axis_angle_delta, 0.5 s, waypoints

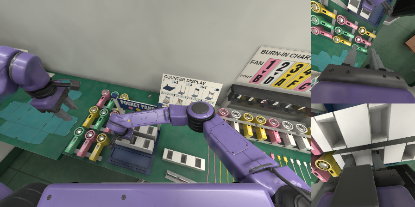R 352 163 91, -1 0 -100, -26 -97 0, 50. L 360 329 374, 0 0 -100, -100 0 0, 40. Base. Head 0 54. Camera 123 1 762, 58 0 -81, 0 -100 0

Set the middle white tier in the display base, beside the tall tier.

right position: 0.0 -0.1 -1.7; gripper: 4.0
left position: 0.0 0.0 0.0
base: 0.0 0.0 0.0
